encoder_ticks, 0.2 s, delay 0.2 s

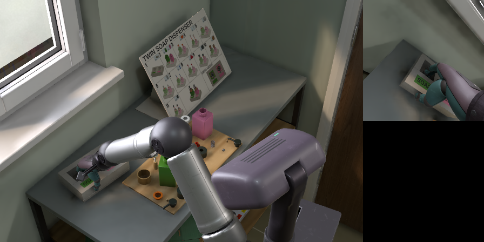R joints 21 42 3 90 4 10 -8, 644 -179 38, 1 -1 -100, 96 -26 1, 45, tips 16 20 124, 23 81 126, 6 80 126, -10 43 56, -22 42 51. Torso joints 606. Base. Camera -155 716 1354, 34 -66 -67, -89 -45 -1
2290,2527,2082,3076,2090,2162,1957,45,16,20,124,23,81,126,6,80,126,-10,43,56,-22,42,51,606,0,0,2048

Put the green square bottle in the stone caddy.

2373,2514,2167,3106,2077,2160,1890,30,18,58,110,21,53,120,6,56,118,-10,43,56,-21,41,52,607,0,0,2048
